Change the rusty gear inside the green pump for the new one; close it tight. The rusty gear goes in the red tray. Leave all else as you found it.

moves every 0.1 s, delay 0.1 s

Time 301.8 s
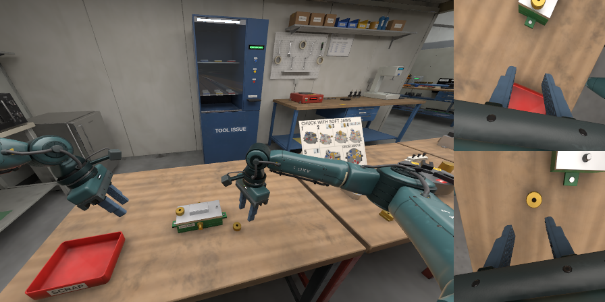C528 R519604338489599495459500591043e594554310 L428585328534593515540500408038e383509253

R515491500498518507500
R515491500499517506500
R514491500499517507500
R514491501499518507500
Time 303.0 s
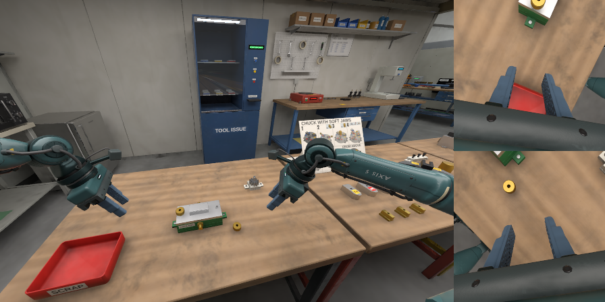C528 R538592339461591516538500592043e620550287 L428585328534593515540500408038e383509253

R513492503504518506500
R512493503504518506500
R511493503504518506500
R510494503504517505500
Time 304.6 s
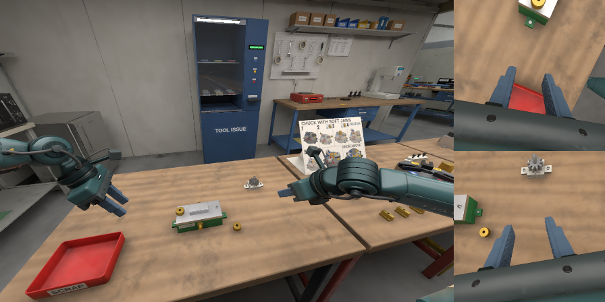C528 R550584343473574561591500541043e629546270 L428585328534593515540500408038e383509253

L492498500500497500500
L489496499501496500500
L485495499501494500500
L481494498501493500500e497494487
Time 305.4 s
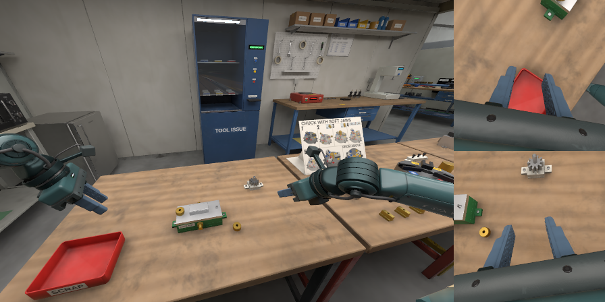C528 R550584343472574561591500541043e629546270 L414581326531591526557503418038e380507244

L471492492503487497500e494498474
L470492491503486496500e494499473
L471493489503485495500e493502471
L472495488504484494500e493505469
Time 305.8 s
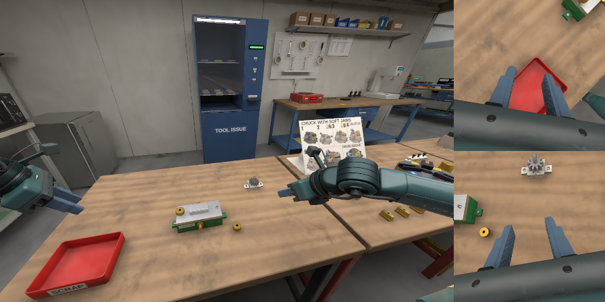C528 R550584343472574561591500541043e629546270 L401577322530588536572503431038e378506233

L474497487504484493500e493508469
L477498486504485491500e493512470
L481501486503485490500
L486504485501486488500
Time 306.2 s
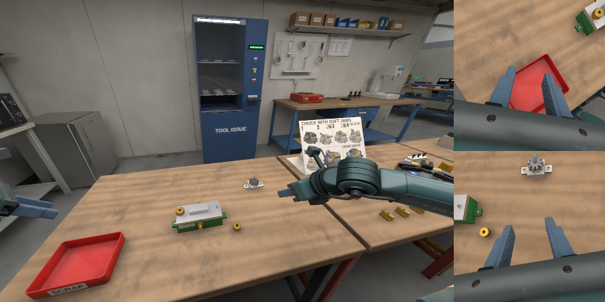C528 R550584343472574561591500541043e629546270 L390576317531582548587497450038e374510219

L493507483498488486500e492526475
L501510482496491484500e491534478
L509513483494493483500e491539485
L518515485491497482500e492541490
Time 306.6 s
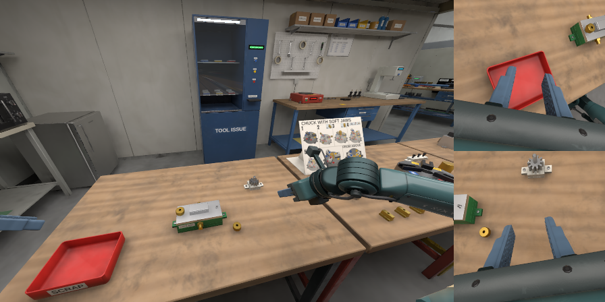C528 R550584343472574561591500541043e629546270 L388579309540576552591476466038e371521208

L528516487489502482500e492548500
L537515488488508482500e494552509
L544511489488513483500e496552518
L547509489488517486500e500552527
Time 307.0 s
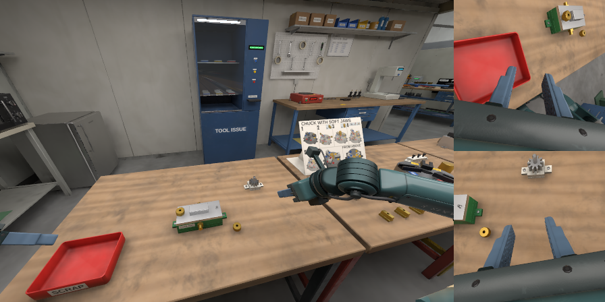C528 R550585343473574561591500541043e629546270 L401586304562569536578447468038e368541208

L548504491489521489500e503547536
L546501493489523492500e506540542
L541500498491522497500e509532547
L536503507496521502500e513525550
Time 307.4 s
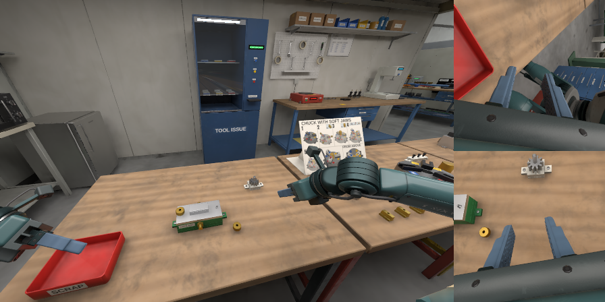C528 R550584343473574561591500541043e629546270 L421587300578563503558430457038e369561222

L532507519500518505500e516518553
L531510529504515508500e519511554
L530510534506514510500e521503553
L530507535507513512500e523495552
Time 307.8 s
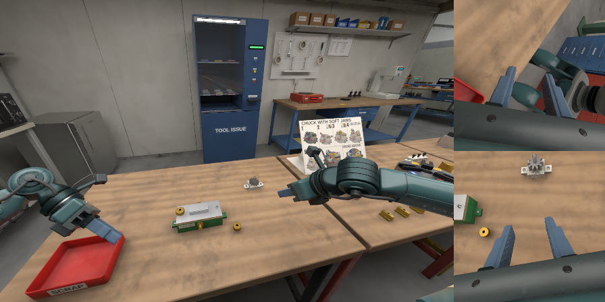C528 R550584343473574561591500541043e629546270 L435591309570570484551436442038e376569245

L529505534508513514500e524489548
L527502532509512515500e525485544
L524499529509511515500e526483540
L521497527509511516500e526481535
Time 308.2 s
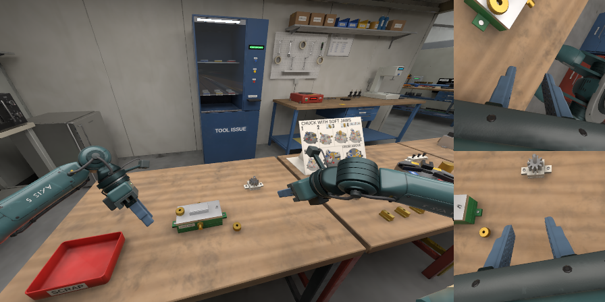C528 R550584343473574561591500541043e629546270 L447592324550585482550454426038e386565266

L519495525509510516500e525477531
L517493523508508516500e524476526
L514492521508507515500e523477522
L511491518508507514500e522478519
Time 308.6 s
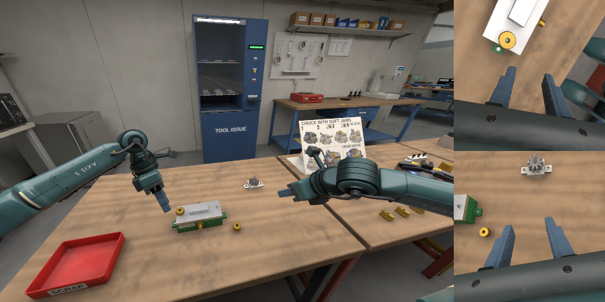C528 R550584343473574561591500541043e629546270 L455590334526596487547476415038e398556280

L509491516507506513500
L508491514506504511500
L506492512506503509500
L504493509505503507500
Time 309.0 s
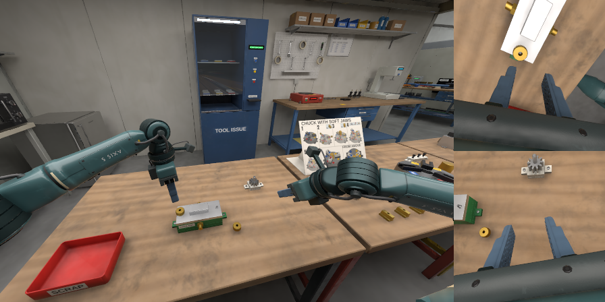C528 R550584343473574561591500541043e629546270 L459586341507600496543493410038e407548287

L503494506503503505500
L502496504502501504500
hold
L500500500500500500500
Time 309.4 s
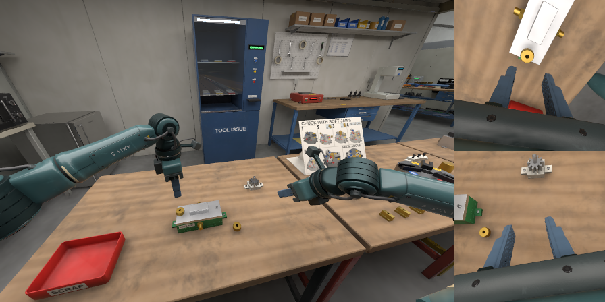C528 R550584343473574561591500541043e629546270 L461584344500600500541500409038e411544290

hold
hold
L500502500
L500511500
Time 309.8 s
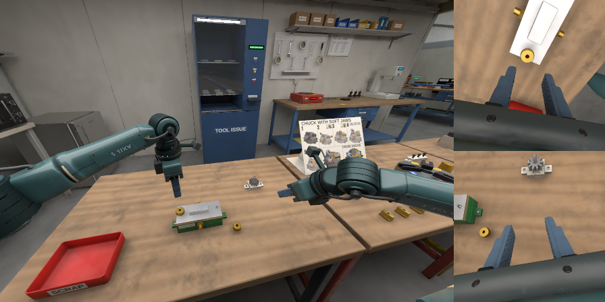C528 R550584343473574561591500541043e629546270 L461584344500600500541500409038e411544290

L500522500
L500529500
L500532500
L500527500
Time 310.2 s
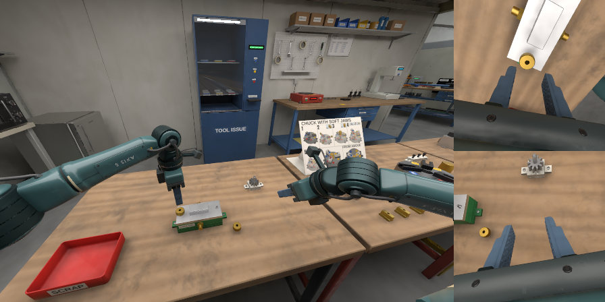C528 R550584343473574561591500541043e629546270 L461594344500600500541500409038e411548289

L500519500
L500509500
L500503500
hold
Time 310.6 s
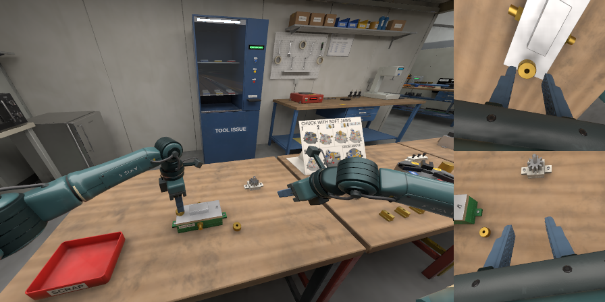C528 R550584343473574561591500541043e629546270 L460601344500600500541500409038e410553289

hold
L498506500500507500500
L497513501501515500500
L497514501500517500500
L499511500500517500500
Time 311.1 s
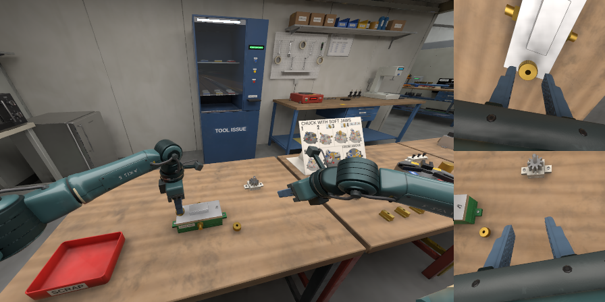C528 R550584343473574561591500541043e629546270 L460603344500600500531500405038e410554288

L500509500500518500500
L500508500500518500500
L500507500500517500500
L500507500500516500500
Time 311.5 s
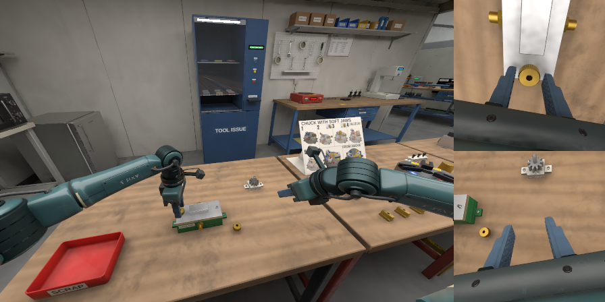C528 R550584343473574561591500541043e629546270 L459608344500600500504500400038e410555288

L500504500500510500500
hold
hold
L500500500500500499462
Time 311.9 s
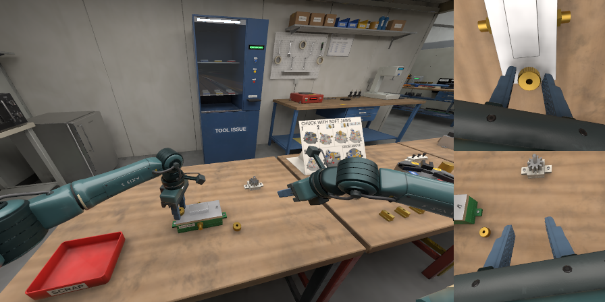C528 R550584343473574561591500541043e629546270 L459609344500600500489500401038e410556288

hold
hold
hold
L500500500500496500500
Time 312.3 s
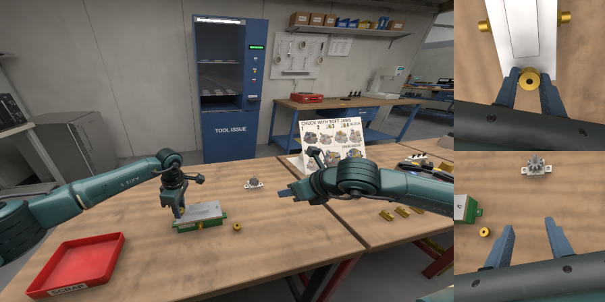C528 R550584343473574561591500541043e629546270 L459609344500600500489500401029e410556288

L500500500500478501500
L500500500500459501500
L500500500500451501500
L500500500499449501500
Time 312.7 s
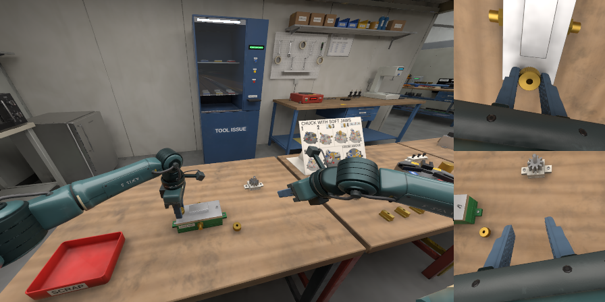C528 R550584343473574561591500541043e629546270 L459609344500600500520500402028e410556288

L500500500499449500500
L500500500500449500500
L500500500500449500500
L500500500499448500500
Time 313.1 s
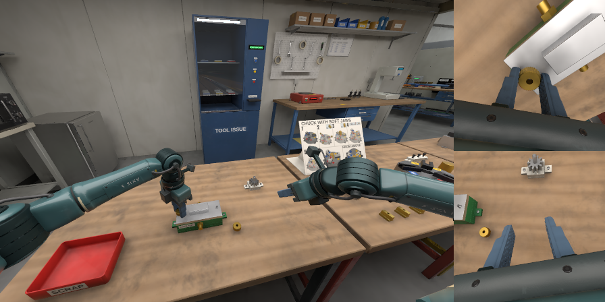C528 R550584343473574561591500541043e629546270 L459609344500600500582500443028e410558288

L499500500499448501500
L499500500499449501500
L499500500500449501500
L499500500500449501500
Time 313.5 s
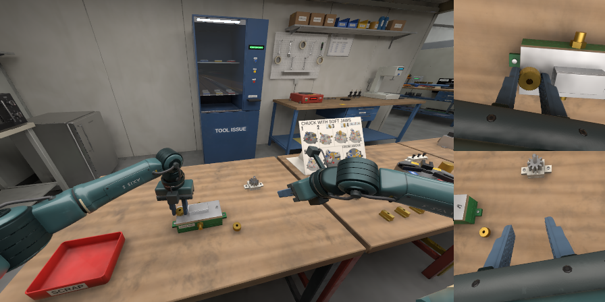C528 R550584343473574561591500541043e629546270 L459609344500600500599500516028e410559288

L499500500500449501500
L499500500499448501500
L499500500499448501500
L499500500499449501500
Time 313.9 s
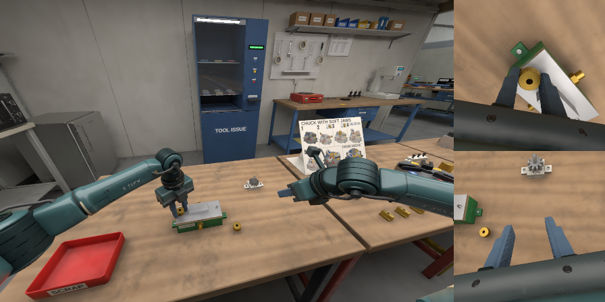C528 R550584343473574561591500541043e629546270 L460609344501600500560499580028e411562287

L499500500499449501500
L499500500499449501500
L499500500498449501500
L499500499498452501500
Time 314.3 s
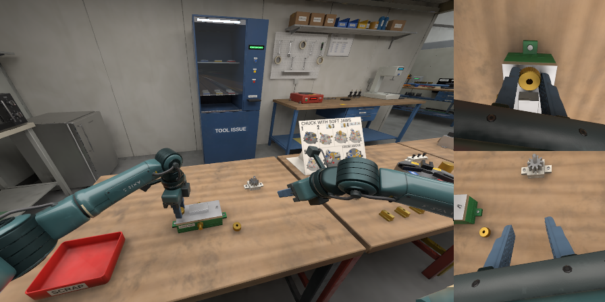C528 R550584343473574561591500541043e629546270 L460609344501600501488499599028e411564287

L499500499499469501500
hold
hold
hold
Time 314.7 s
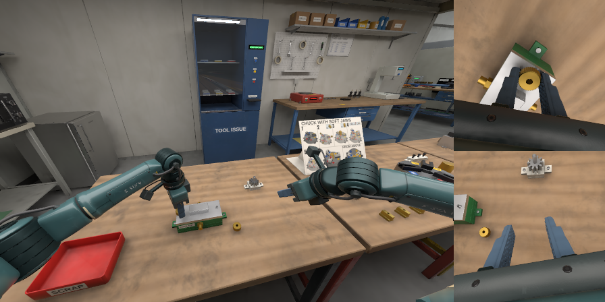C528 R550584343473574561591500541043e629546270 L459609344500600501445499583028e412565287

L499500499499503500510
L499500499499509500508
L500500500499528500500
L501500501500546500500
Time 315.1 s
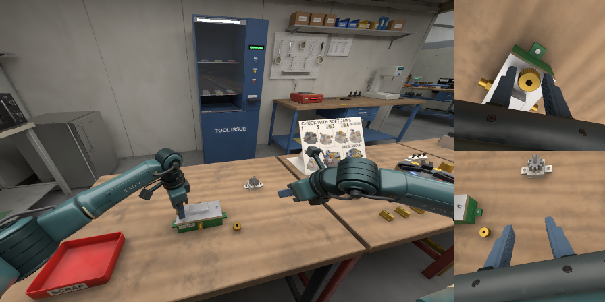C528 R550584343473574561591500541043e629546270 L459609344500600500449500586036e412565287

L501500501500554500500
L500499500500555499500
L500499500500556499500
L500500500501556499500
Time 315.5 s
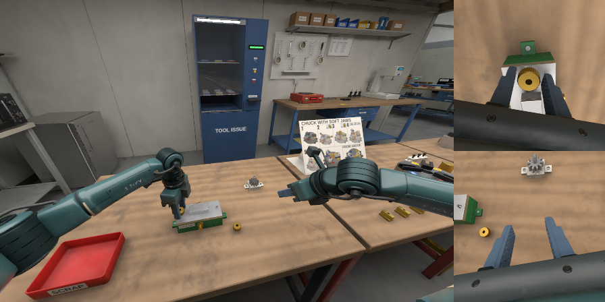C528 R550584343473574561591500541043e629546270 L459609344500600500521500598036e412562287

L500500500501556499500
L500500500500556500500
L500500500500555500500
L501500500500555499500
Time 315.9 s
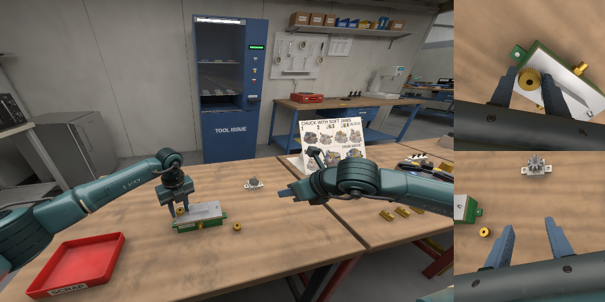C528 R550584343473574561591500541043e629546270 L459609344500600500587500550036e411560288

L500500500501556499500
L500500500501556499500
L500500500500556500500
L500500500500555500500
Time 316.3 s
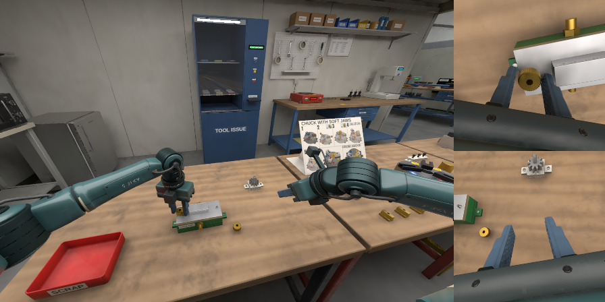C528 R550584343473574561591500541043e629546270 L459609344500600500595500469036e410558288

L500500500500555499500
L500500500500556499500
L500500500500556499500
L500500500500556499500
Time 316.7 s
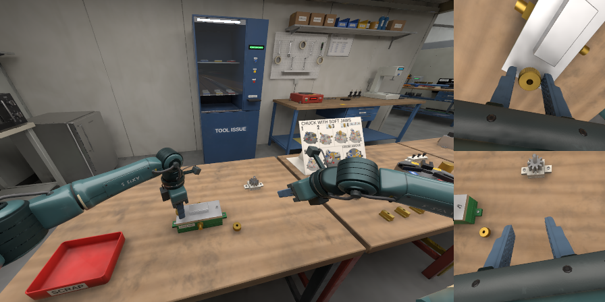C528 R550584343473574561591500541043e629546270 L459609344500600500542500409036e410556288

L500500500501555499500
L500500500501555500500
L500500500500556500500
L500500500500556500500
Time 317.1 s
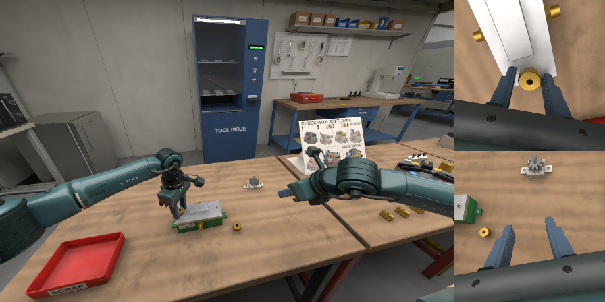C528 R550584343473574561591500541043e629546270 L459609344500600501461501408036e410554288

L500500500500556499500
L500500500500556499500
L500500500500555500500
L500500500500555500500
